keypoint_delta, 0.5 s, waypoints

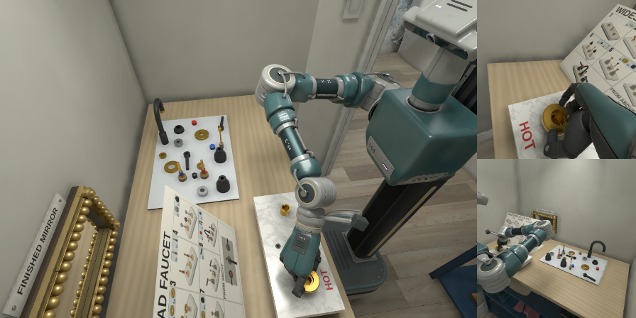R 157 641 185, 23 95 -21, -61 -3 -79, 29, tips 16 18 107, 16 80 109, 6 45 63, -10 43 56, -22 42 51. Base. Camera 717, -2 74 68, 100 2 0

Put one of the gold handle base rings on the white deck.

R501514500489501488507501511t500511496i502486496m500500500r500499501l500500500 B500500500
